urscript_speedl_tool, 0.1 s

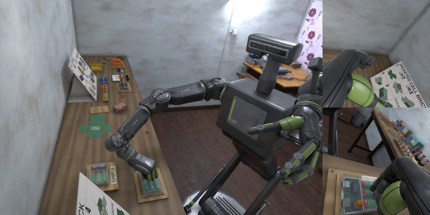R 15 705 611, 24 97 -5, 95 -24 -22, 0, tips 21 44 80, 17 48 125, 6 44 75, -10 40 67, -22 38 60. L 249 281 334, -87 48 -14, -21 -10 97, 96, tips 15 12 123, 21 -106 124, 4 -106 125, -13 -107 122, -28 -104 102. Base. Camera 755, 4 51 86, 100 -8 0

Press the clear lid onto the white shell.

speedl(in_tool([-0.004, -0.007, 0.047, 0.00, 0.00, 0.00]), a=5) # right
rq_move(255) # right
set_thumb([0.000, 0.000, 0.000]) # right
set_index([0.000, 0.000, 0.000]) # right
set_middle([0.000, 0.000, 0.000]) # right
set_ring([0.000, 0.000, 0.000]) # right
set_little([0.000, 0.000, 0.000]) # right
speedl(in_tool([-0.001, 0.005, -0.009, 0.00, 0.00, 0.00]), a=5) # left
rq_move(0) # left
set_thumb([0.000, 0.000, 0.000]) # left
set_index([0.000, 0.000, 0.000]) # left
set_middle([0.000, 0.000, 0.000]) # left
set_ring([0.000, 0.000, 0.000]) # left
set_little([0.000, 0.000, 0.000]) # left
set_base([0.000, 0.000, 0.00])
